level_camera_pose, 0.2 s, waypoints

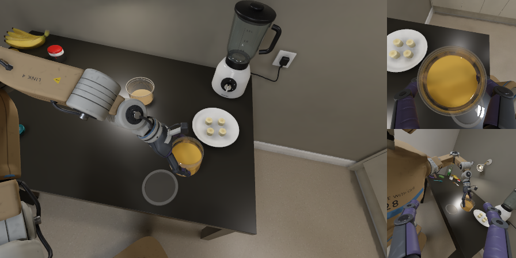R 150 315 -122, -72 19 66, 59 -33 74, 126, tips 0 -74 146, 0 74 147. L 38 508 245, 61 79 -2, 5 -6 -100, 88, tips 0 54 146, 0 -51 147. Camera 636, 10 82 56, 99 -12 0
R538579219428519566559467574126t500500500i500500500 L510627311561579498505494400088t500500500i500500500

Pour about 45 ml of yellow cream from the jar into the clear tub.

R538579219428519567559467574126 L506625319559581504520489403073t500464495i500552487
